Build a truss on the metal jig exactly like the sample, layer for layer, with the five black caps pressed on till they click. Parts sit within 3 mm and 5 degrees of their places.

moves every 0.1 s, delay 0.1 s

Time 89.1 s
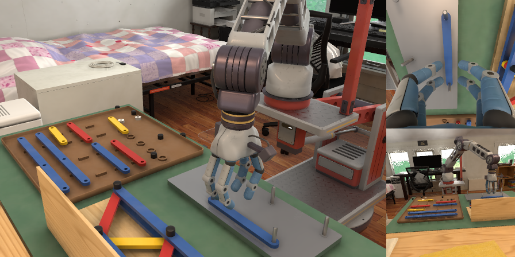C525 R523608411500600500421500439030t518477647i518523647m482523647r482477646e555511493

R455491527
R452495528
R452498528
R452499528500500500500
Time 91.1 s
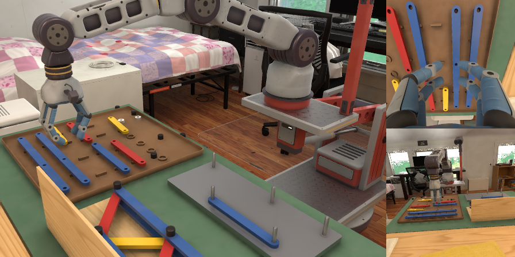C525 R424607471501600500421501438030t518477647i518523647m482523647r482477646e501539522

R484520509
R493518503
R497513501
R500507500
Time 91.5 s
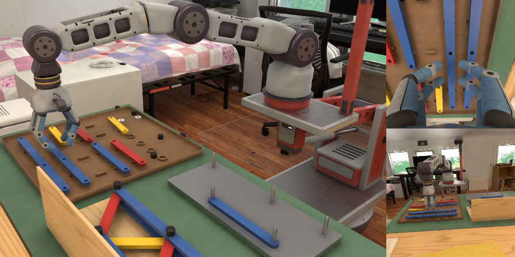C525 R418614475501600500421501438030t518477647i518523647m482523647r482477646e499546522

R500503500
hold
hold
hold
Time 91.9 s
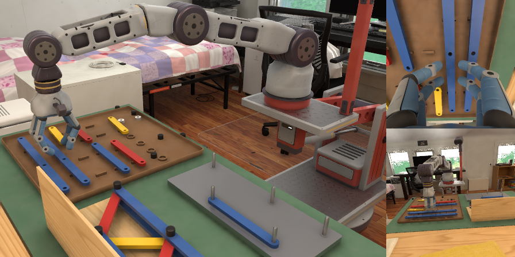C525 R418616475501600500421500439030t518477647i518523647m482523647r482477646e498547522

hold
R500504500499499500500
R500508500
R500511500
R500512500
R500511500
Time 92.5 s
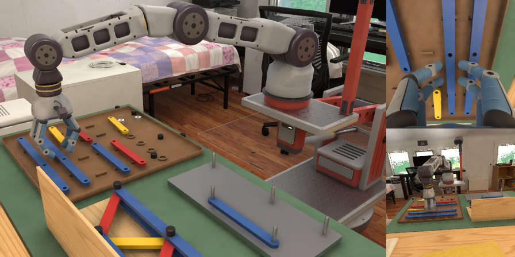C525 R418619475501600499422500438030t518477647i518523647m482523647r482477646e498547523

R500507500
R500504500
hold
hold
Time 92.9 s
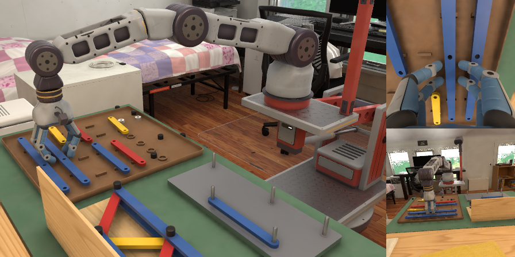C525 R418622475501600499422500438030t518477647i518523647m482523647r482477646e498548523

hold
Rt500503500i500496500m500496500r500503500
Rt500505500i500494500m500495500r500505500
Rt500505500m500495500
Rt500505500i500494500m500495500r500505500
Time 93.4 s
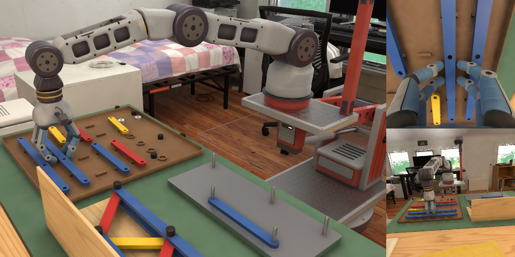C525 R418622475501600499422500438022t518481647i518519647m482519647r482480646e498548523

Rt500505500i500494500m500495500r500505500
Rt500501500i500497500m500495500r500505500
Rt500503499i500495498m500496499r500504499
Rt500507497i500489495m500490496r500510496
Rt500512495i500483493m500484493r500516493
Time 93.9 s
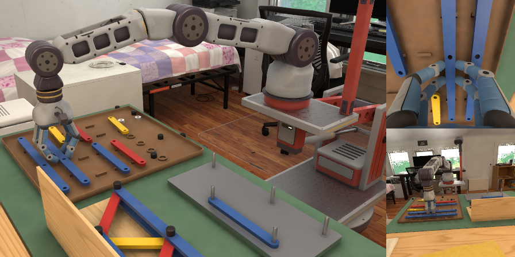C525 R418622475500600499422500438017t518483647i518516647m482516647r482483647e498548523

Rt500512495i500483493m500484493r500516493
hold
hold
R500495500
R500490500
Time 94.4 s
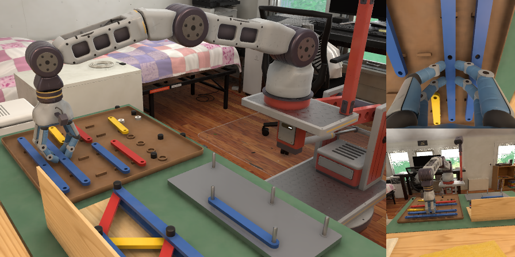C525 R418622475501600499422500438015t518484646i518515647m482515647r482484646e498548522

R501481500
R503475499
R510468497
R518467494
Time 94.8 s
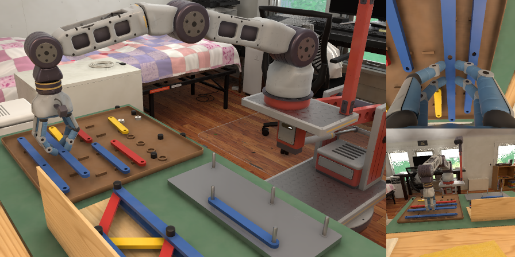C525 R418615474500600499422500438015t518484646i518515647m482515647r482484646e499544523

R530467489
R540474485
R548480483
R551487483
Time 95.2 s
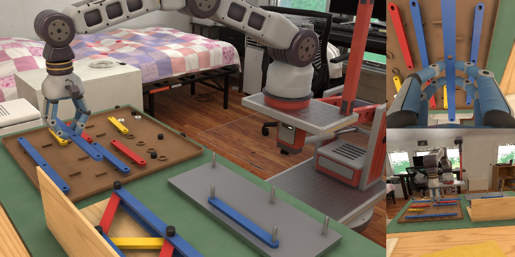C525 R430602470500600499422500438015t518484646i518515647m482515646r482484646e507526522

R553492482
R554496481
R554498481
R554499481
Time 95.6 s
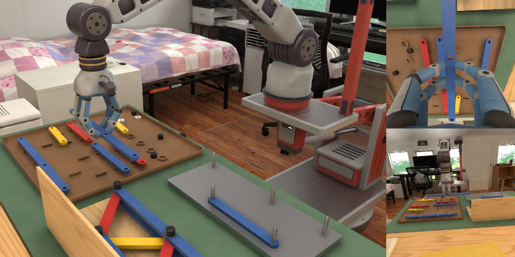C525 R452599463500600499422500438015t518484646i518515647m482515646r482484646e521509520

R554500481
R554500481
R553499482
R553499482
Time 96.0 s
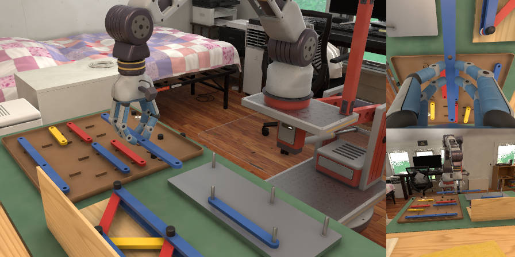C525 R475599454500600499422500438015t518484646i518515647m482515646r482484646e534500518

R554500481
R554500481
R554500481
R554500482
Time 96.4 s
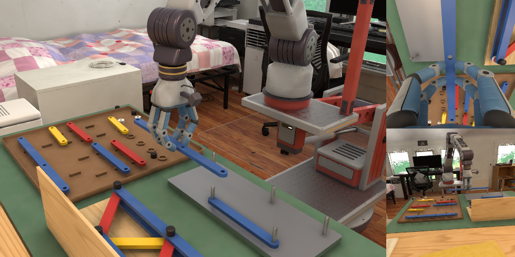C525 R497599446500600499422500438015t518484646i518515647m482515646r482484646e546494516

R554501482
R553501481
R553503481
R551505483
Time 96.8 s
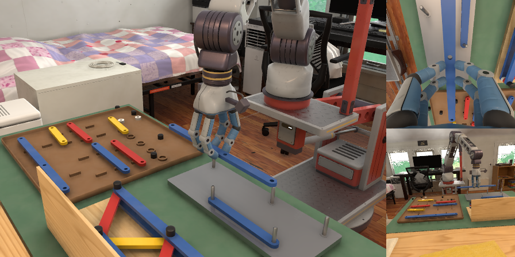C525 R522599437500600500422500438015t518484646i518515647m482515646r482484646e559491512

R544508485
R536511487
R525515491
R515517495
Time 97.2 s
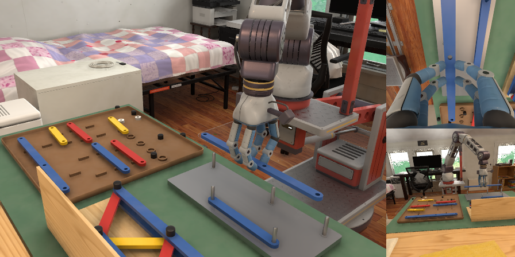C525 R538602432500600500422500438015t518484646i518515647m482515646r482484646e565492509

R506515498
R502510500
hold
hold
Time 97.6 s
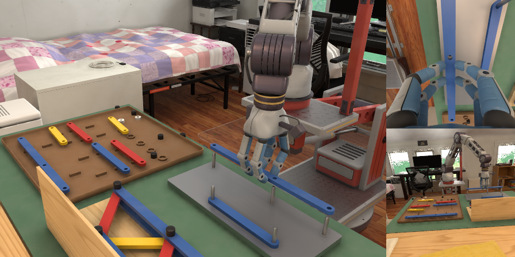C525 R542608431500600500422500438015t518484646i518515647m482515646r482484646e566494506

R500500500
hold
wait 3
R500502500
R500504500
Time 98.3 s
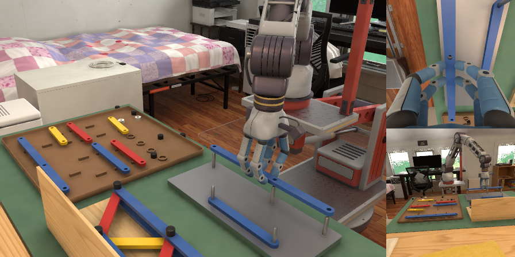C525 R543609431500600500422500438015t518484646i518515647m482515646r482484646e566494506

R500505500
R500505500
R500506500
R500506500
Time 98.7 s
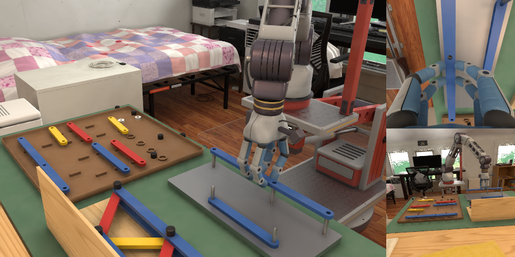C525 R543611431501600500422500438015t518484646i518515647m482515646r482484646e565495505

R500506500
R500505500
R500506500
R500506500
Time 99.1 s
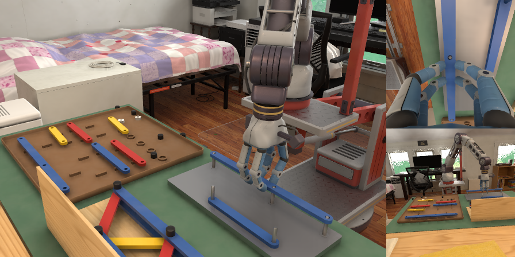C525 R542614431500600500422500438015t518484646i518515647m482515646r482484646e565496504

R500506500
R500505500
R500506500
R500506500
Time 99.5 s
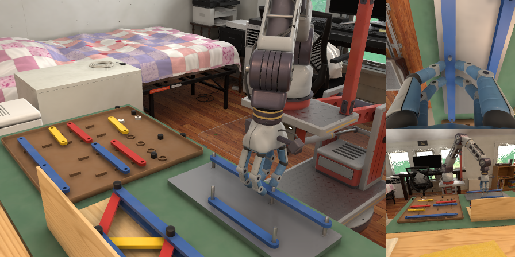C525 R542616430500600500422500438015t518484646i518515647m482515646r482484646e565497503

R500506500
R500505500
R500506500
R500506500
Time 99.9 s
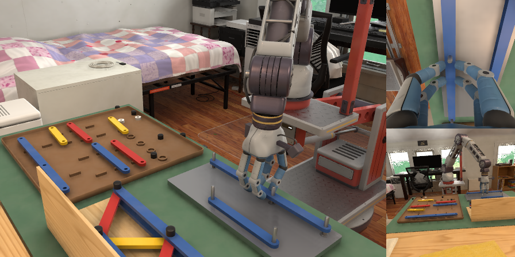C525 R542619430500600500422500438015t518484646i518515647m482515646r482484646e564498502

R500506500
R500505500
R500505500
R500500500
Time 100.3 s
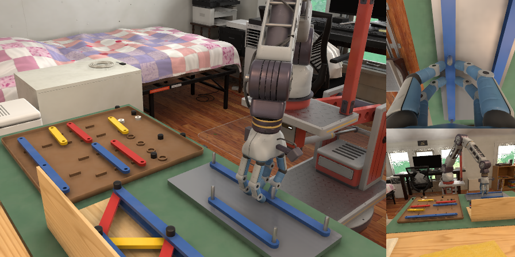C525 R542620430500600500422500438015t518484646i518515646m482515646r482484646e564499501

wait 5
Rt500508497i500489496m500489496r500511496
Rt500502499i500497499m500497499r500503499
Rt500499500i500501500m500501500r500499500
hold
Rt500499500i500501500m500501500
Rr500499500
Rt500497500i500503500m500503500r500497500
Rt500495500i500507500m500507500r500494500
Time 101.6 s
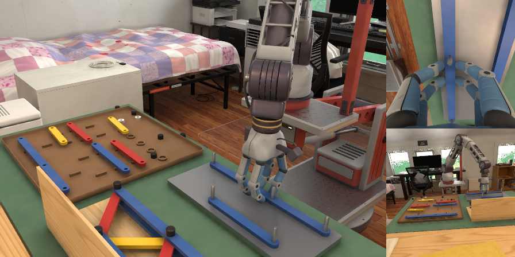C525 R542620430500600500422500438019t518482647i518517647m482517647r482482646e564499501

Rt500496500r500494500
Ri500504500m500504500r500496500
Ri500501500m500501500r500499500
hold
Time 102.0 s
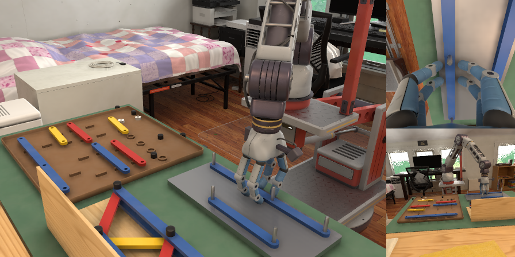C525 R542620430500600500422500438029t518477647i518523647m482523646r482477646e564499501

hold
R500496500
R500490500
R499483501
R497479502
R489478506500501500500
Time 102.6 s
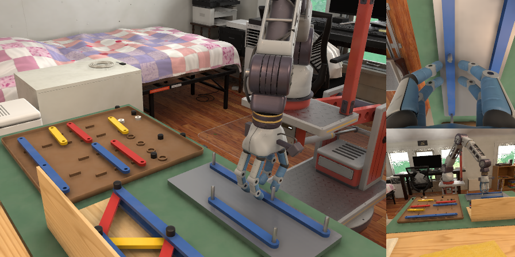C525 R542617431500600500422500438029t518477647i518523647m482523646r482477646e565497502

R479482511
R468486517
R461489522
R455492525
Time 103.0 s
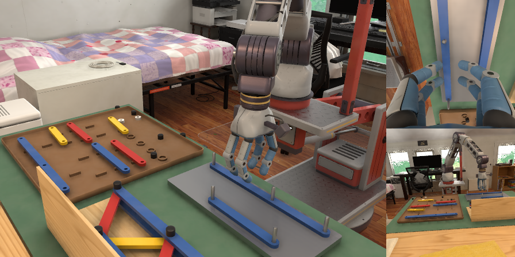C525 R532608436501600499421500439029t518477647i518523647m482523646r482477646e560492510

R451494527500501500500
R450498528
R450499528
R450500528
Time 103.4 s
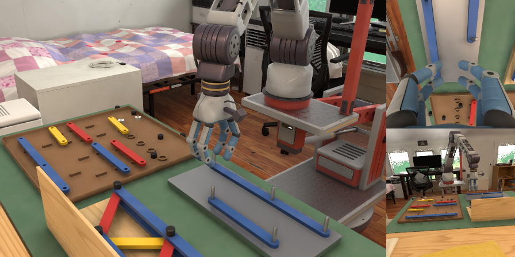C525 R512606448501600499420500439029t518477647i518523647m482523646r482477646e551491516

R450500528501501501500
R450500528
R450500527500501500500
R450500527500501500500
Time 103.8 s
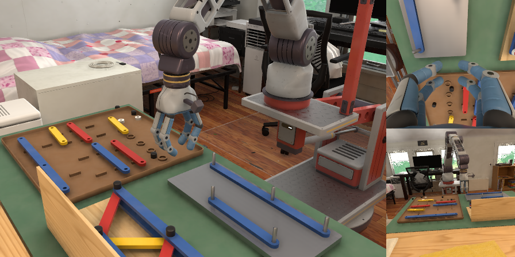C525 R494606458501600500420500440029t518477647i518523647m482523646r482477646e543493520

R451500528
R450500528
R450500528500501501500
R450501528
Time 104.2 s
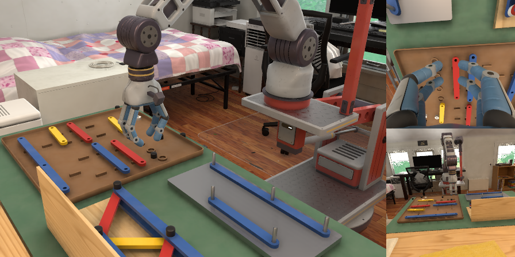C525 R470606472501600499419500441029t518477647i518523647m482523646r482477646e530497526

R451501528
R451500528500501500500
R450500527
R450501528
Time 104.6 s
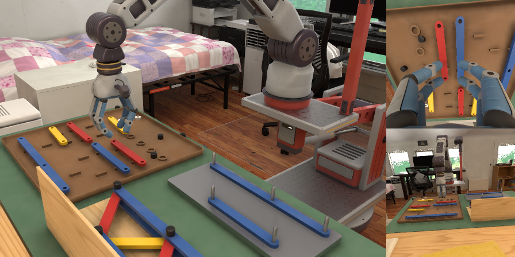C525 R452606482501600499419500442029t518477647i518523647m482523646r482477646e521502530

R450501528501501501500
R450501528
R451502527
R452504527500501500500
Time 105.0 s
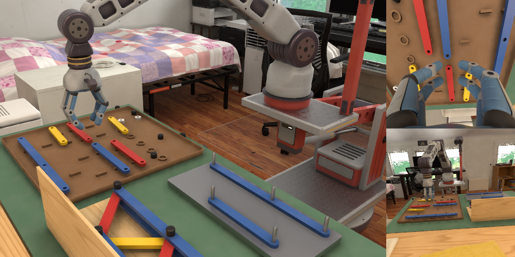C525 R431606494501600500418500443029t518477647i518523647m482523646r482477646e509513535

R454506526
R459509523
R466511519
R477515513
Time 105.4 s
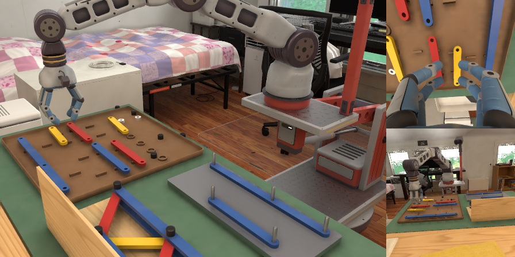C525 R412608505501600499418501443029t518477647i518523647m482523646r482477646e497529539

R487517507
R494515503500501501500
R498511501
R499505500
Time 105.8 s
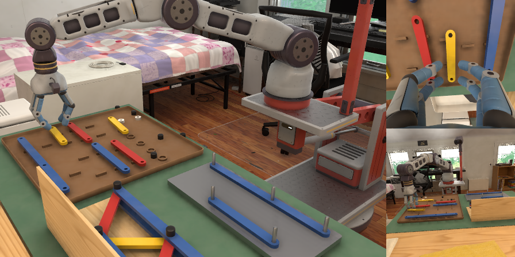C525 R405616509501600499417500444029t518477647i518523647m482523646r482477646e492540541

hold
R500500500
hold
hold
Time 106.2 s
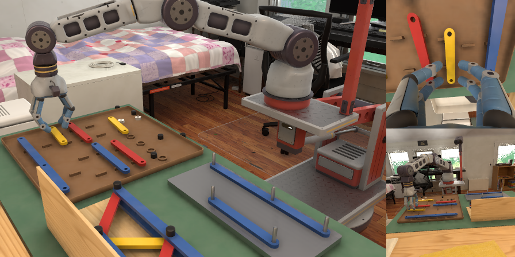C525 R405616509500600499417500444029t518477647i518523647m482523646r482477646e492540541

R500504500
R500508500
R500511500
R500511500500499500500
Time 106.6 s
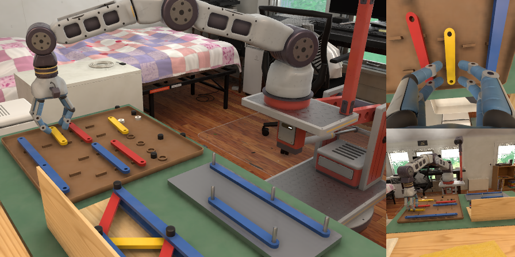C525 R405618509500600500417500444029t518477647i518523647m482523646r482477646e492541541

R500510500
R500507500
hold
R500501500
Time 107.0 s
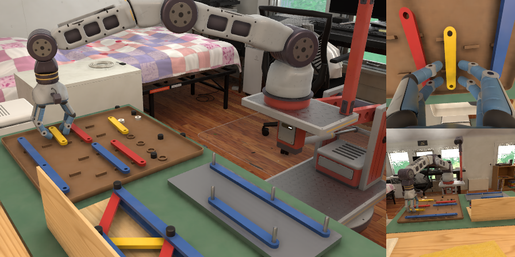C525 R405622509500600500418500443029t518477647i518523647m482523646r482477646e492542540

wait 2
Rt500504500i500496500m500497500r500503500
Rt500505500i500495500m500495500r500504500
Rt500505500i500495500r500504500
Rt500505500i500495500m500495500r500504500
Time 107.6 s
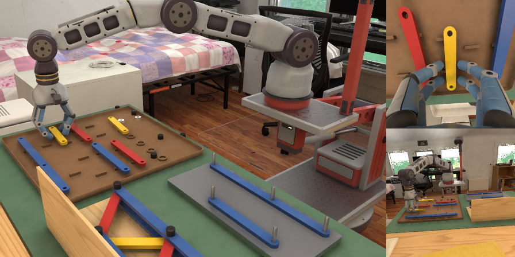C525 R405622509500600500418500443024t518480647i518520647m482521646r482479646e492542540

Rt500505500i500495500m500495500r500504500
Rt500501500i500498500m500495500r500504500
Ri500500499m500499500r500504500
Rt500504498i500494498m500496498r500504499
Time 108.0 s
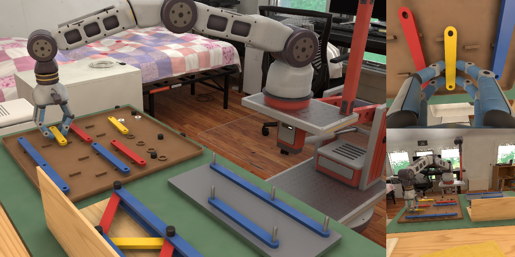C525 R405622509500600499418500443017t518484647i518517647m482516647r482482647e492542540

Rt500509497i500488496m500490496r500509497
Rt500513495i500482493m500483493r500515494
Rt500513495i500482493m500483493r500516493
hold
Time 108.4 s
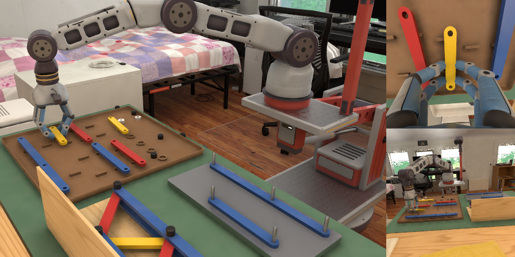C525 R405622509500600500418500443015t518485647i518516646m482515646r482484646e492542540

hold
R500496500
R500491500
R501482499500499500500
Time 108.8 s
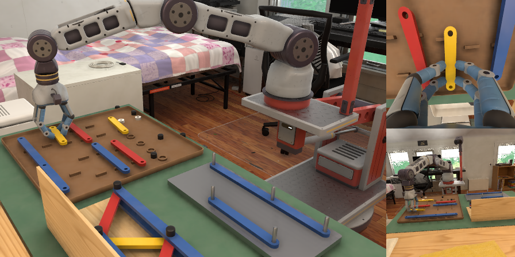C525 R405622509500600500418500443015t518485647i518516646m482515646r482484646e492542540

R502476498500497500500
R507470494500495500500
R514467489500493499500
R523468482500492500500
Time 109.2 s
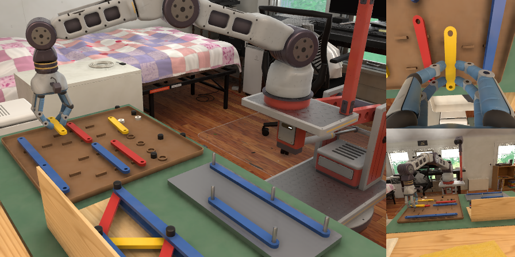C525 R406612508500600499420500440015t518485647i518516646m482515646r482484646e493537540

R531473475500491500500
R538480470500490500500
R542487467500490499500
R543492467500490499500
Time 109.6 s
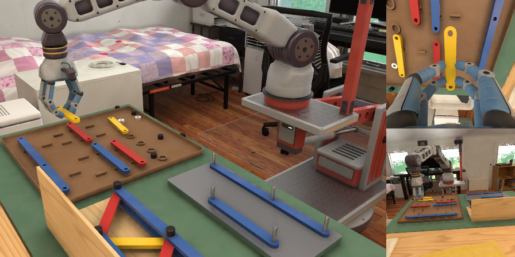C525 R420600496500600500430500429015t518485647i518516646m482515646r482484646e505518535

R543495466500490500500
R544498466500489500500
R544499466500489500500
R543500466500490499500
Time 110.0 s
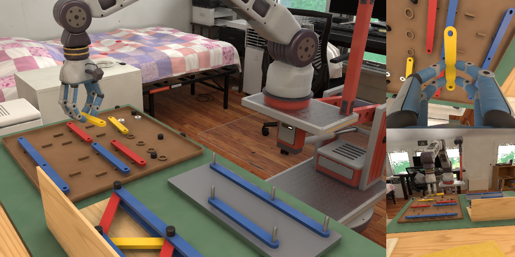C525 R436598483500600500440500420015t518485647i518516646m482515646r482484646e514510530

R544499466500490499500
R544500466500490500500
R544500466500490500500
R543500466500490500500
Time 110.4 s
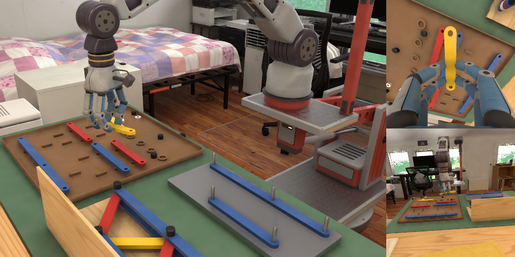C525 R455599469500600500452500412015t518485647i518516646m482515646r482484646e524504524

R543500465500490499500
R544499466500490499500
R544500466500489500500
R544500466499489500500
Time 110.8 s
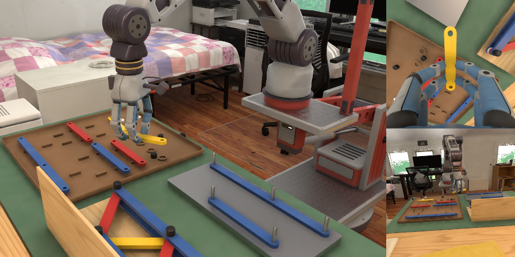C525 R473599454501600500466501406015t518485647i518516646m482515646r482484646e533501517

R543500465499490499500
R543499466500490499500
R544500466500490500500
R544500466500490500500
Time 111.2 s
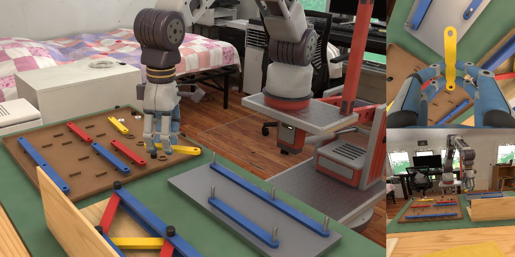C525 R491598440501600500481500402015t518485647i518516646m482515646r482484646e542501511

R544500466500490500500
R544501466500489500500
R544500466499489500500
R544500466500490499500
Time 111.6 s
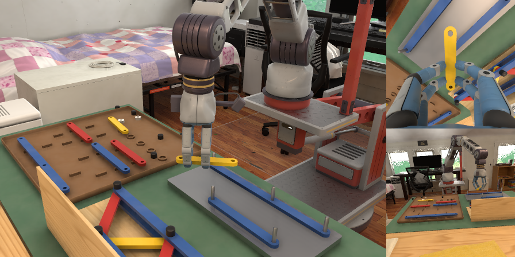C525 R512599424500600501498501400015t518485647i518516646m482515646r482484646e552503501

R544500466500490499500
R544502466500490500500
R543502466499490500500
R542505467500490500500
